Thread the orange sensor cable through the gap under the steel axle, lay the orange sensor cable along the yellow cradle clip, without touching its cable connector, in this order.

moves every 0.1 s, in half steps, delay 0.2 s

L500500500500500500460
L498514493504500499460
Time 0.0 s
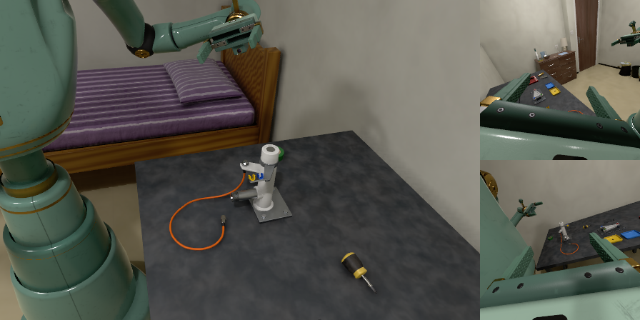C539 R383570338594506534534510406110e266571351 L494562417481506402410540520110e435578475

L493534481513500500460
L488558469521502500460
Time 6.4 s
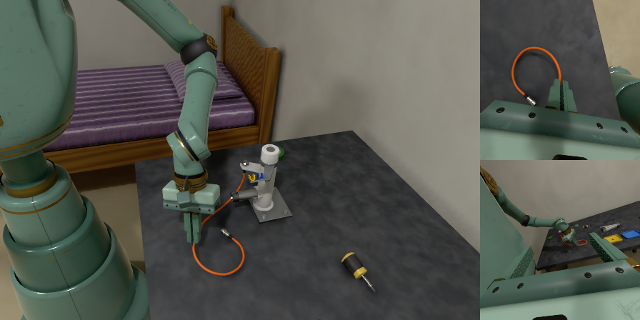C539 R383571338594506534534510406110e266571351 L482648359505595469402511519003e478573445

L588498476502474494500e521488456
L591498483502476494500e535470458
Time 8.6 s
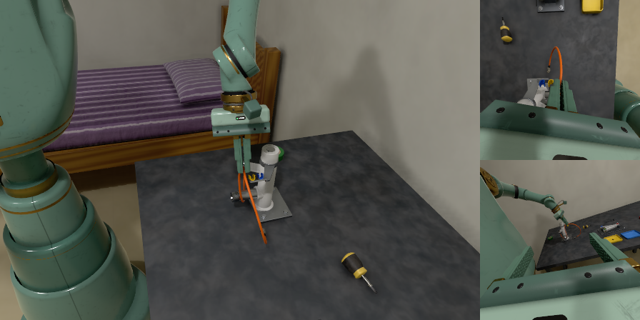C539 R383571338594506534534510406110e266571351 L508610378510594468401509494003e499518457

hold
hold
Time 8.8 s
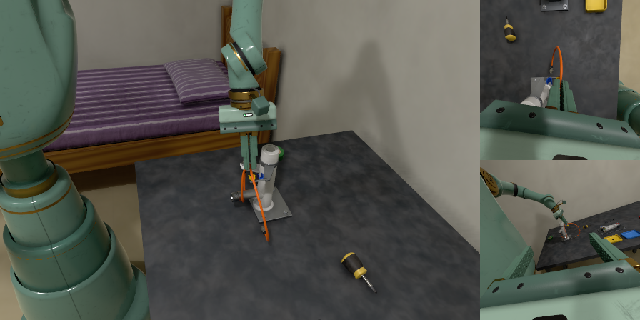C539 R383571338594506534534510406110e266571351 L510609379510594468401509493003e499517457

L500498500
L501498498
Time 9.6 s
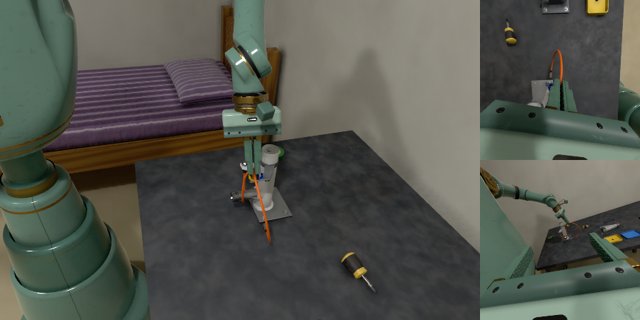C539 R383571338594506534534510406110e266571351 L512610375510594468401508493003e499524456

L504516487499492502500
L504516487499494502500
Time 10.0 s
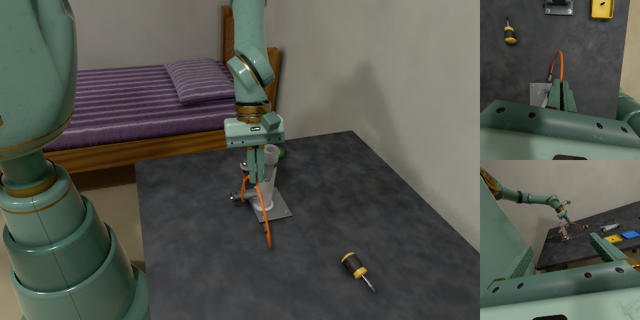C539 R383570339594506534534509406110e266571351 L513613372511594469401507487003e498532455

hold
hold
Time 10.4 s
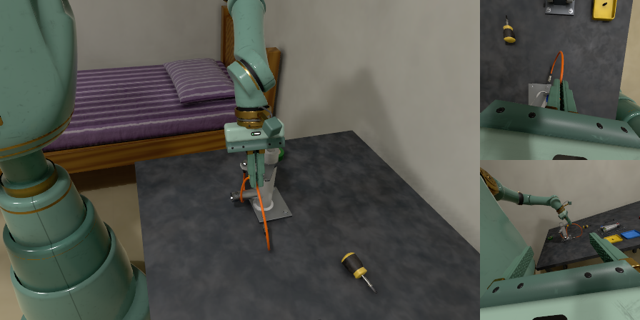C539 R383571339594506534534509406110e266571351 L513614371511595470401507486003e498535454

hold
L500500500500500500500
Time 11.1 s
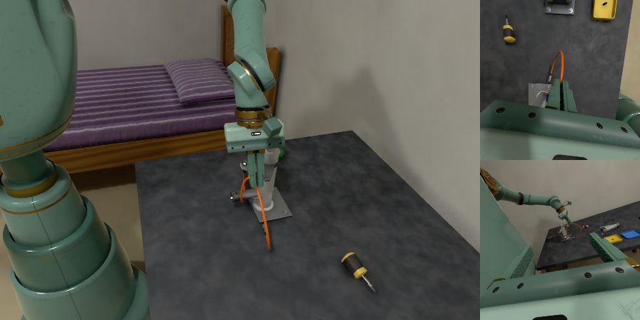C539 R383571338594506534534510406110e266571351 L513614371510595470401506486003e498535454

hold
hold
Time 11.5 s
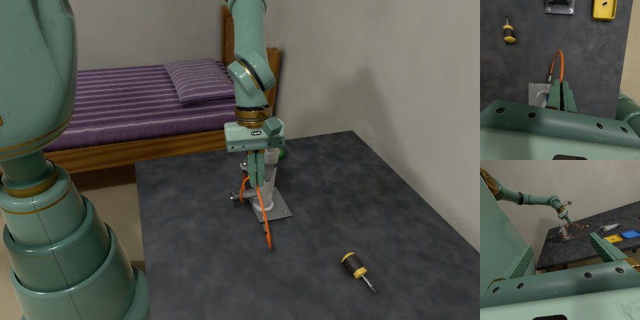C539 R383571338594506534534510406110e266571351 L513614371510595470401506486003e498534454

hold
hold
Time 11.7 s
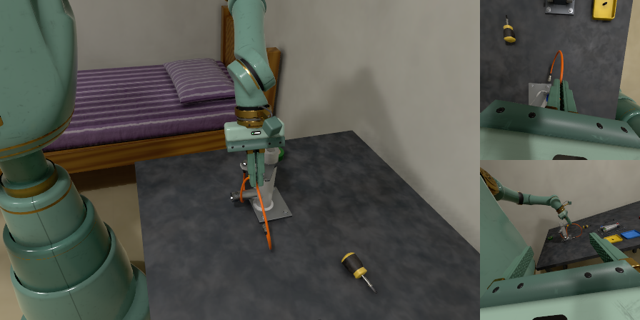C539 R383571338594506534534510406110e266571351 L513614371510595470401506486003e498534454

L500500500500500500520
hold
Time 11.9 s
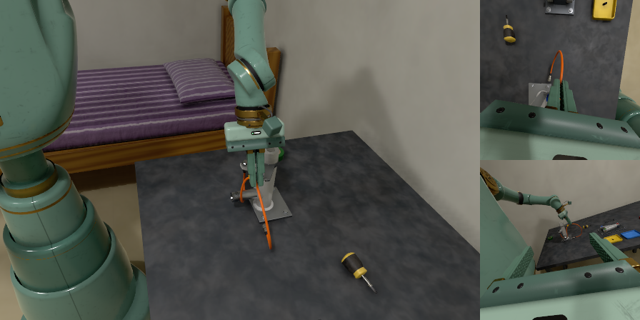C539 R383571338594506534534510406110e266571351 L513614371510595470401506486003e498534454

hold
hold
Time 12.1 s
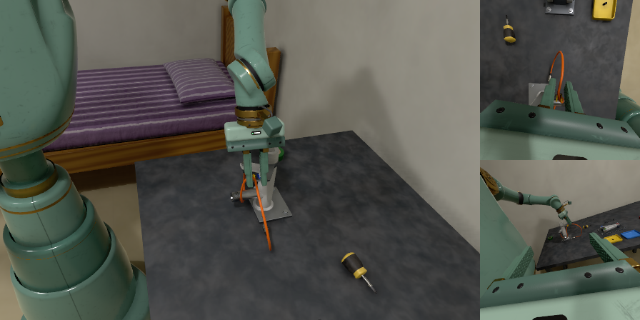C539 R383571338594506534534510406110e266571351 L513614371510595470401506486023e498534454

hold
L500490500498500499500
L501472498
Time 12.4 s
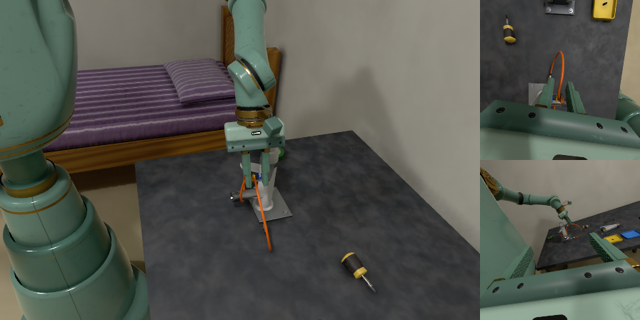C539 R383571338594506534534510406110e266571351 L513614371510595470401506486023e498534454

L498456501498500499500
L492444506
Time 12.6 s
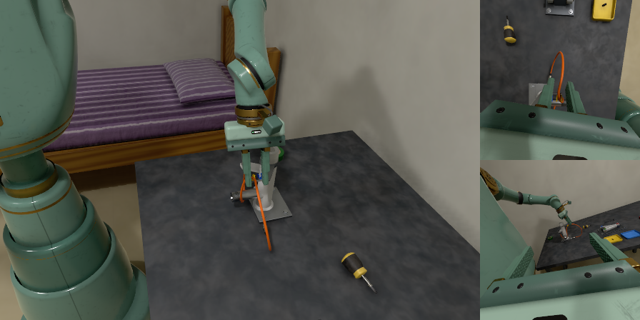C539 R383571338594506534534510406110e266571351 L513612371511595469401506486023e499532454

L480438513
L465434521
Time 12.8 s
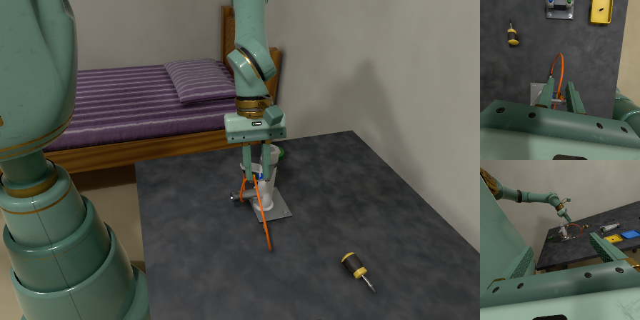C539 R383571338594506534534510406110e266571351 L512608371511594469401507486023e499530455

L459436525
L462444524
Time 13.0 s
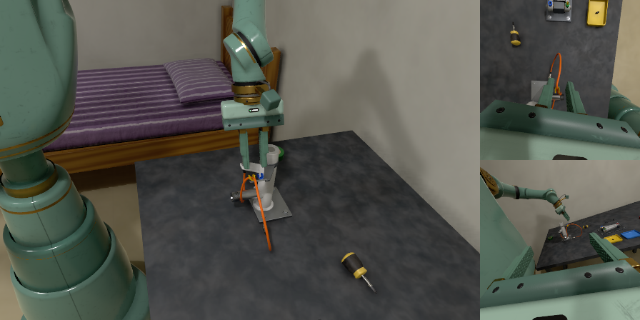C539 R383571338594506534534510406110e266571351 L509599373511594469401507486023e499518457

L473462515
L488484507
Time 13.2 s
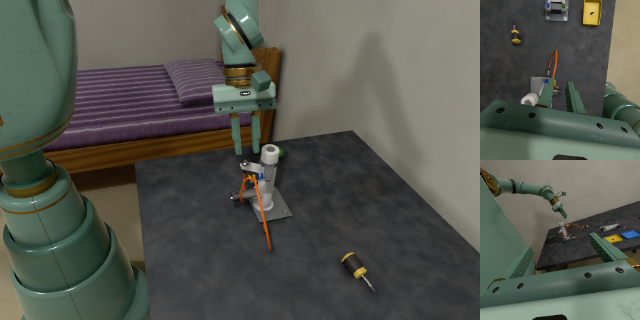C539 R383571338594506534534510406110e266571351 L506594375511594469401507486023e499512457

hold
hold
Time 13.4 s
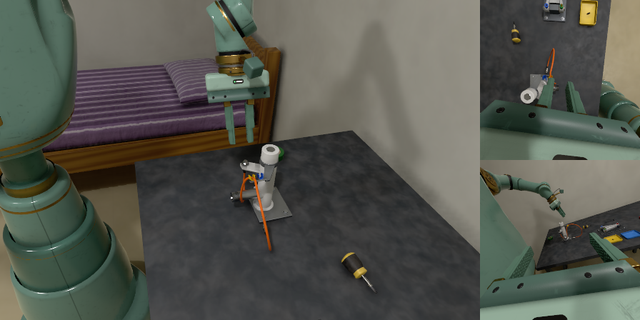C539 R383571338594506534534510406110e266571351 L503591376511594469401507486023e498505457

hold
hold
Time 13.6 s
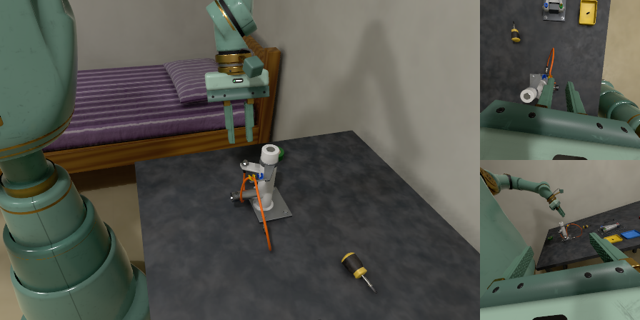C539 R383571338594506534534510406110e266571351 L503591377511594469401507486023e498505458

hold
hold
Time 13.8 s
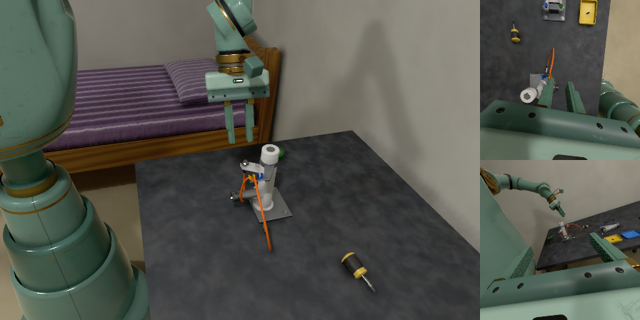C539 R383571338594506534534510406110e266571351 L503591377511594469401507486023e498505458

hold
hold
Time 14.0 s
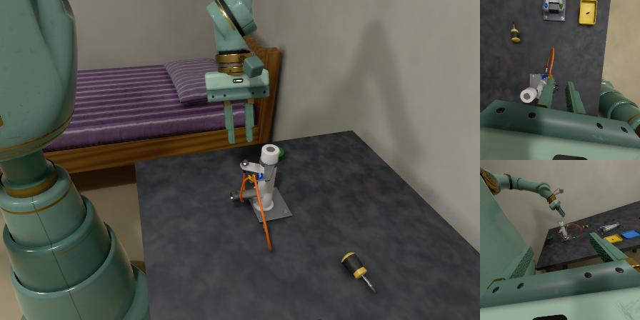C539 R383571338594506534534510406110e266571351 L503591377511594469401507486023e498505458

hold
hold
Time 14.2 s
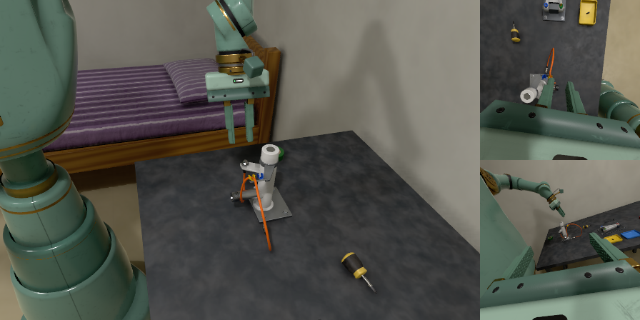C539 R383571338594506534534510406110e266571351 L503591377511594469401507486023e498505458

hold
hold
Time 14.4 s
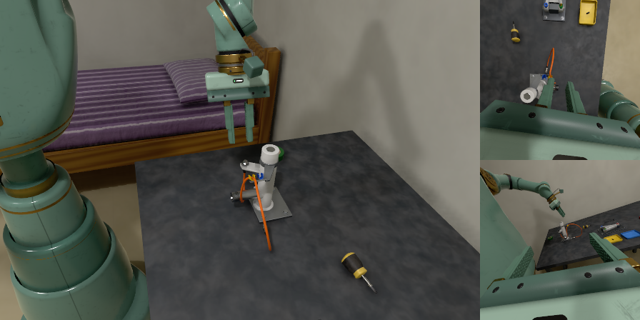C539 R383571338594506534534510406110e266571351 L503591377511594469401507486023e498505458

done
